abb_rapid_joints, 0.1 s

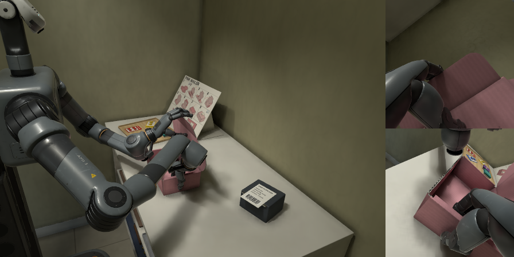R joints 29 53 -37 106 87 -69 -53, 506 -149 34, 1 0 -100, -2 100 0, 6, tips 17 35 122, 24 56 125, 6 57 124, -13 56 121. L joints 25 21 -56 93 -89 -60 108, 581 -44 237, 98 -8 -20, -20 0 -98, 72, tips 16 -4 124, 28 -95 124, 6 -90 124, -16 -90 121. Torso joints 632. Base. Camera 180 -947 681, 39 82 -42, 91 -42 3
T_ROB_R: MoveAbsJ [28.7,52.7,-37.1,105.8,87.3,-69.3,-52.6], vmax, fine, tool0;
T_ROB_R: g_MoveTo 5.6;
T_ROB_R: Set_thumb [17.4,34.5,122.4];
T_ROB_R: Set_index [24.3,56.2,124.6];
T_ROB_R: Set_middle [5.6,57.1,124.1];
T_ROB_R: Set_ring [-13.4,56.3,121.5];
T_ROB_L: MoveAbsJ [25.0,20.8,-56.1,93.2,-88.7,-59.7,108.4], vmax, fine, tool0;
T_ROB_L: g_MoveTo 71.9;
T_ROB_L: Set_thumb [16.3,-3.8,123.5];
T_ROB_L: Set_index [28.0,-94.7,123.7];
T_ROB_L: Set_middle [5.6,-89.7,124.3];
T_ROB_L: Set_ring [-16.5,-90.1,120.9];
Set_torso [632.2];
Set_base [0.0,0.0,0.0];

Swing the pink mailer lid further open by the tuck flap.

T_ROB_R: MoveAbsJ [28.9,52.6,-37.1,105.3,87.5,-69.5,-52.7], vmax, fine, tool0;
T_ROB_R: g_MoveTo 0.0;
T_ROB_R: Set_thumb [18.4,41.7,120.3];
T_ROB_R: Set_index [23.8,49.8,122.4];
T_ROB_R: Set_middle [5.6,55.4,123.3];
T_ROB_R: Set_ring [-13.4,55.3,121.0];
T_ROB_L: MoveAbsJ [24.5,21.6,-58.6,90.7,-94.9,-63.6,114.0], vmax, fine, tool0;
T_ROB_L: g_MoveTo 56.9;
T_ROB_L: Set_thumb [16.3,-2.8,123.5];
T_ROB_L: Set_index [27.0,-84.6,124.8];
T_ROB_L: Set_ring [-16.0,-89.7,120.9];
